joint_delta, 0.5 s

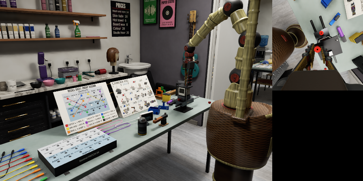R joints 19 -6 30 110 0 46 -82, 445 -136 250, 1 0 -100, 89 -45 1, 23. Torso joints 242. Base. Camera -240 1340 629, 61 -74 -27, -77 -64 -1

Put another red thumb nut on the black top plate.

R499504502499498496502489 B500500500
